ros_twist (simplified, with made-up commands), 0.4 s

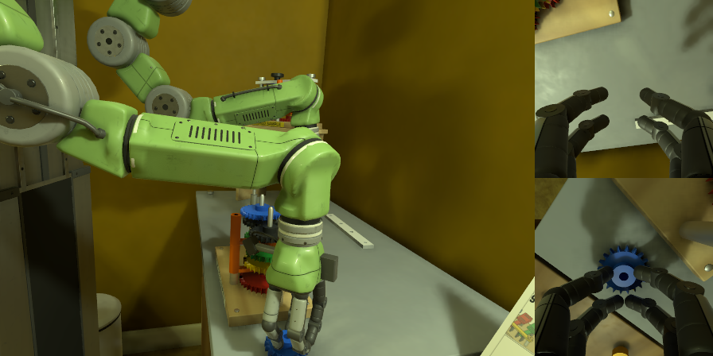R 380 -153 25, 3 -2 -100, 51 86 0, 21, tips 18 -18 146, 18 19 146, -18 8 143, -18 -8 143. L 447 198 138, 17 0 -98, 0 100 0, 35, tips 19 25 147, 18 -26 146, -18 -25 147, -18 25 147. Base. Camera 320 -546 335, 2 98 -20, 100 0 5

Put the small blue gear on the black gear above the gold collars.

right_twist: {linear: {x: 0.000, y: -0.002, z: 0.022}, angular: {x: 0.00, y: 0.00, z: 0.00}}
right_gripper: {position: 0.006}
right_thumb: {thumb_x: 0.000, thumb_y: 0.000, thumb_z: 0.000}
right_index: {index_x: 0.000, index_y: 0.003, index_z: 0.001}
right_middle: {middle_x: 0.000, middle_y: 0.004, middle_z: 0.000}
right_ring: {ring_x: 0.000, ring_y: -0.004, ring_z: 0.000}
left_twist: {linear: {x: 0.000, y: 0.000, z: 0.000}, angular: {x: 0.00, y: 0.00, z: 0.00}}
left_gripper: {position: 0.035}
left_thumb: {thumb_x: 0.000, thumb_y: 0.000, thumb_z: 0.000}
left_index: {index_x: 0.000, index_y: 0.000, index_z: 0.000}
left_middle: {middle_x: 0.000, middle_y: 0.000, middle_z: 0.000}
left_ring: {ring_x: 0.000, ring_y: 0.000, ring_z: 0.000}
cmd_vel: {linear: {x: 0.000, y: 0.000}, angular: {z: 0.000}}
